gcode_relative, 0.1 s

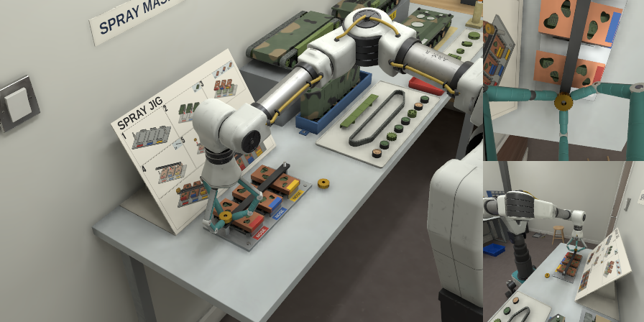R 538 136 830, 0 0 -100, -99 16 0, 25, tips 0 -19 167, 17 9 166, -16 10 166. Base. Camera -201 721 1745, 60 -52 -61, -69 -72 -5

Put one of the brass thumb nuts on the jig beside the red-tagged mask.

G91 G1 X0.2 Y-0.3 Z-0.1 A-0.1 B0.1 C-13.1 S10.0
